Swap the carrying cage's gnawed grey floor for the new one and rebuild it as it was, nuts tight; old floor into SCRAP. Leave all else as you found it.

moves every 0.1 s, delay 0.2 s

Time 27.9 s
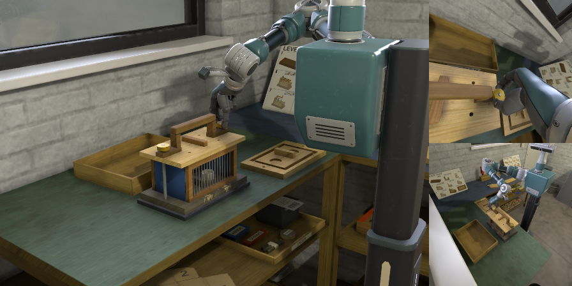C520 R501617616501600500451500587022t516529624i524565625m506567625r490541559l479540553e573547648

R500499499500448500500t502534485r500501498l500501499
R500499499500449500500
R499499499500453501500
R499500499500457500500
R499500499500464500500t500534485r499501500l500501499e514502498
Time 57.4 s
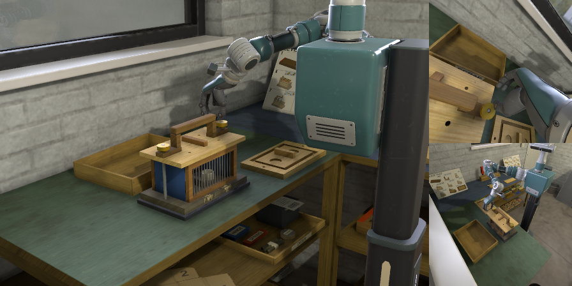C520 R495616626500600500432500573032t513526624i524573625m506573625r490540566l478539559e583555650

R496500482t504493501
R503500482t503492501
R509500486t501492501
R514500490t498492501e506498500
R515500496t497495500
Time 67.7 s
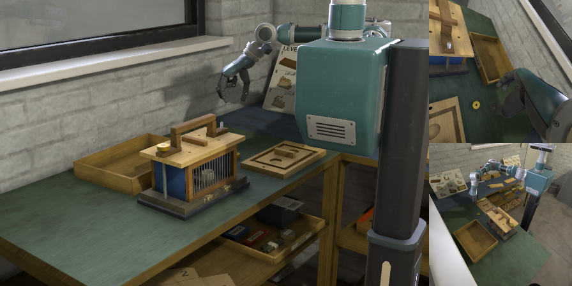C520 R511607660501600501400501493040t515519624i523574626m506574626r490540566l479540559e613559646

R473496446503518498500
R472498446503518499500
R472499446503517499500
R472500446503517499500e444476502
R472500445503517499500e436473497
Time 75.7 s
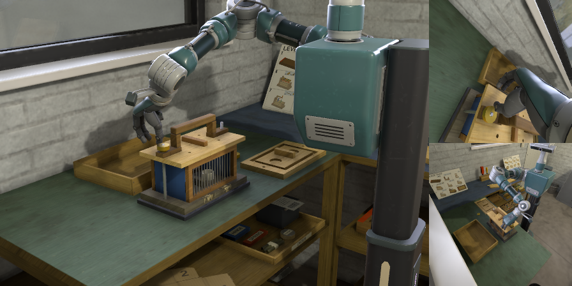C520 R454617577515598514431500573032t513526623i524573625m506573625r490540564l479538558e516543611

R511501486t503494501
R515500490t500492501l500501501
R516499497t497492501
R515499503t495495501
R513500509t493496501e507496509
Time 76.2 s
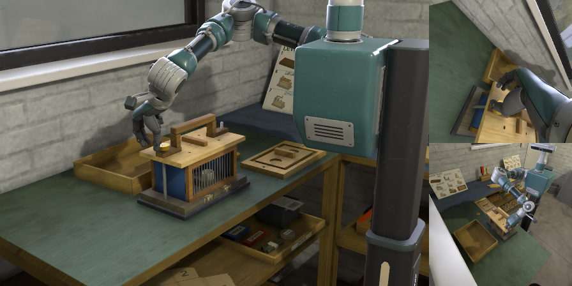C520 R457617570515598514431500573036t522522624i524573625m506573625r490540566l479539559e515543609

R510500514t492499500e508496510
R503500516t492503499
R497500516t494507499
R491500513t496509499
R487499508t500511499
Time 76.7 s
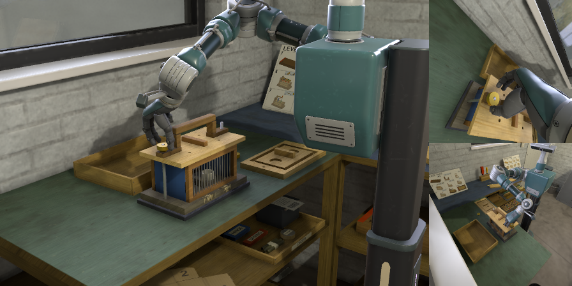C520 R462617574515598514431500573046t515512625i524573625m506573625r490540566l479539559e518541613

R484499501t503511499
R484500495t506508500
R487500489500501500500t507505500
R492500485t507501501
R499500482t507498501
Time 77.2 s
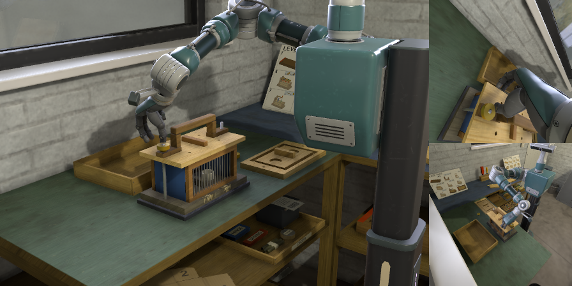C520 R455617578515598514432500573033t510525623i524573625m506573625r490540566l479539559e516543612

R504500483t505495501
R510500486t504493501
R514500490t501491501e500496498
R517500496t498490501
R517500502t495490501
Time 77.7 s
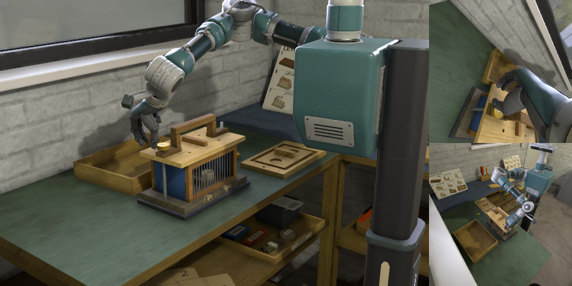C520 R456617571515598514432500573031t520527624i524573625m506573625r490540566l479539559e514543608

R514501509t493492501
R509500515t492496500
R503500517t492501500
R497500516t493505499
R491500512t496508499
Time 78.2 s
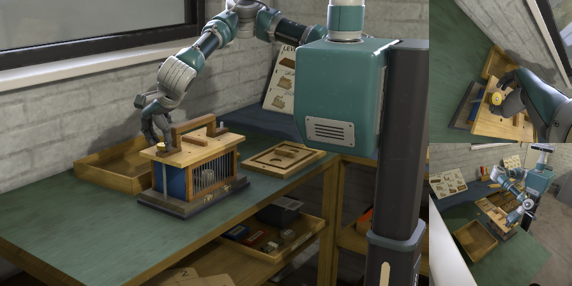C520 R462617573515598514432500573046t517512625i524573625m506573625r490540566l479539559e518541613

R488499508t500510499
R490499504t503510500
Rt506510500
Rt507507500
Rt507504500
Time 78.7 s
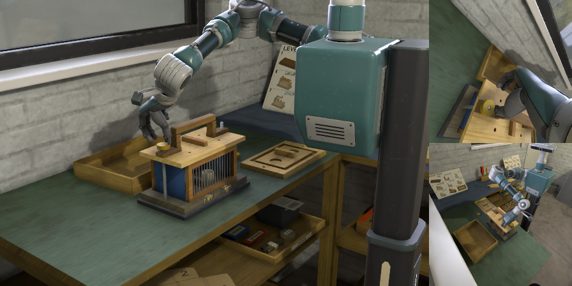C520 R458617579515598514432500573038t509520624i524573625m506573625r490540566l479539559e518542614

Rt507502500
R499500498t507500501
R495500496t507498501
R490500493t506497501
R489501489t506495501
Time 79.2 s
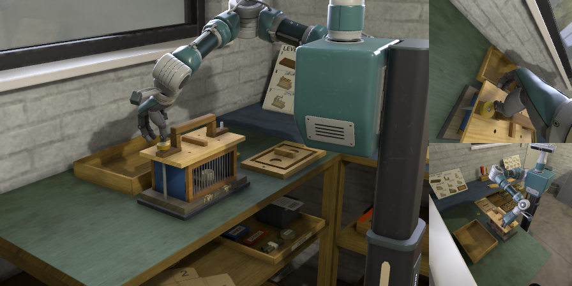C520 R458617579515598514432500573032t514526624i524573625m506573625r490540566l479539559e518542614

R491501485t505494501
R498501482t504493501e492501488
R504500482t502492501e494499490
R510499486t499492501e498497495
R514499491t497493500
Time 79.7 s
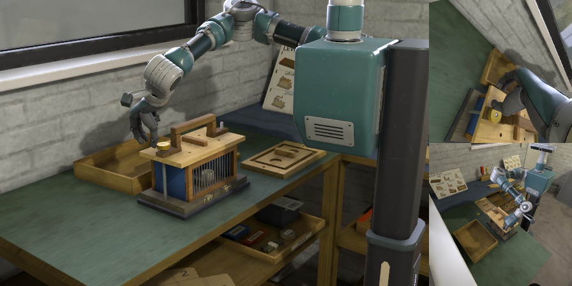C520 R454617573515598514432500573033t520525624i524573625m506573625r490540566l479539559e514543608

R515500497t496499499
R515500503t494500499
R513500509t493501500
R510500514t493502500
R504500516t493505500
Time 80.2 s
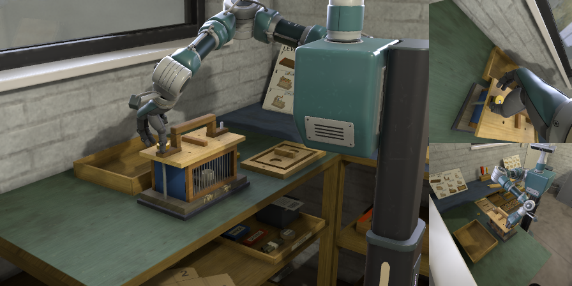C520 R460617570515598514432500573041t519517624i524573625m506573625r490540566l479539559e516542611

R497499516t495507499
R490499513t498509499
R486499509t501510499
R484499502t504509499
R485500495t506507500
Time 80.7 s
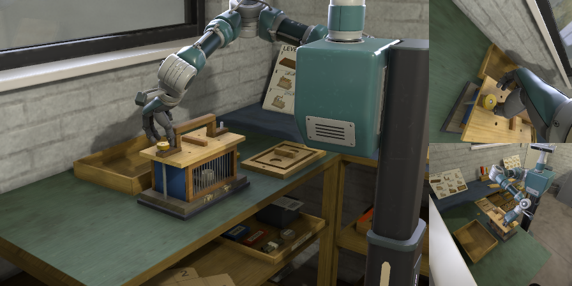C520 R460617578515598514432500573041t508517624i524573625m506573625r490540566l479539559e519542614

R487500489t507504500e492501489
R491500485t507500501e491501487
R497500483t507497501e493500489
R504501483t505494501
R510500486t504492501
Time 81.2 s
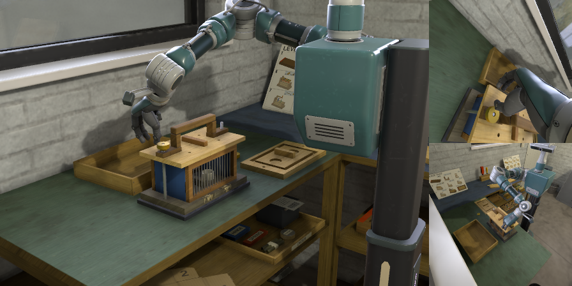C520 R454616575515598514432500573030t514528623i524573625m506573625r490540566l479539559e515542609

R514500490t501491501
R516500496t498490501
R516500502t495491501
R513500509t493493501
R510500514t492497501
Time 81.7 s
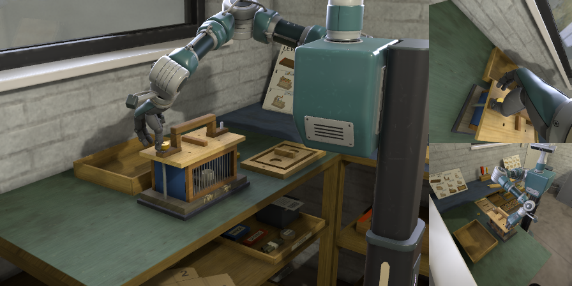C520 R459616570515598514432500573037t522521624i524573625m506573625r490540566l479539559e515542609

R504500516t492501500
R497500516t494505500
R491499513t497508499
R487499508t501508499e500500500
R485499501t504508499e496500494
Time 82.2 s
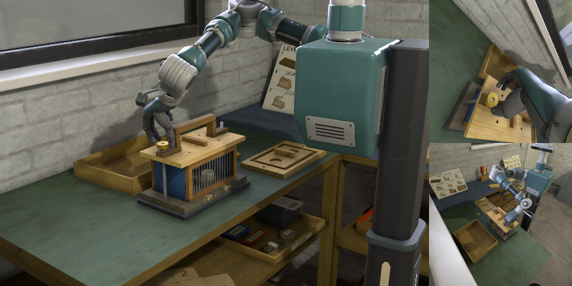C520 R461617577515598514432500573044t510514625i524573625m506573625r490540566l479539559e519542614

R485500494t505506500
R489500489
R493500485t505499501
R499500483t504496501
R504500483t503494501
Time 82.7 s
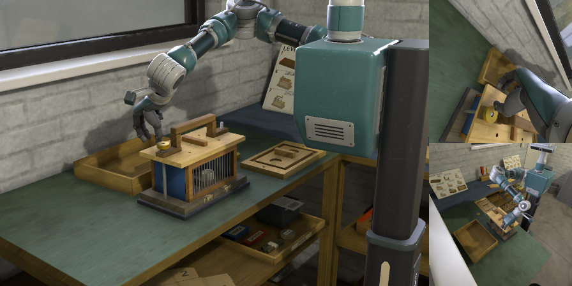C520 R455616577515598514432500573032t513526624i524573625m506573625r490540566l479539559e517542612

R510500486t501492501
R515501490t498491501
R520500493
R522499495t495495500e504495504
R516499497
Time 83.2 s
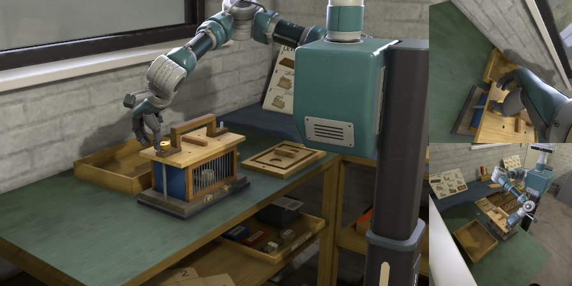C520 R457616570515598514432500573037t520521625i524573625m506573625r490540566l479539559e514542608

Rt498502500
hold
R500500498t500503500
hold
hold
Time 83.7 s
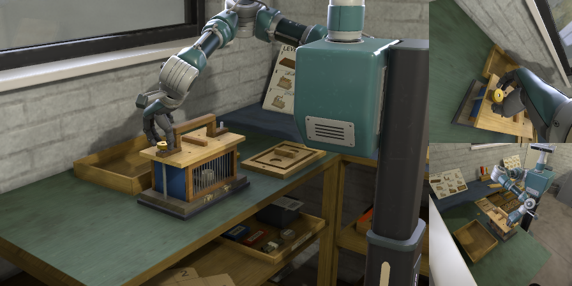C520 R463616569515598514432500573039t515519625i524573625m506573625r490540566l479539559e516541609

hold
R501499498
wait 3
R501500499500499500500t500506500i500495500m500496500
R501500499500497500500m500490500
R501500499500495500500t500506500i500495500
R500500499500491500500t500505500i500495500m500499500
